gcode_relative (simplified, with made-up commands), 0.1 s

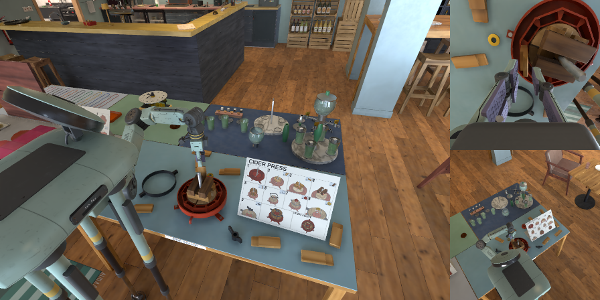R 501 -245 206, 0 0 -100, -95 -32 0, 22. Base. Camera -268 -670 952, 73 28 -62, 33 -94 -4

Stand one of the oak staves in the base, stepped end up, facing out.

G91 G1 X0.0 Y0.0 Z-6.0
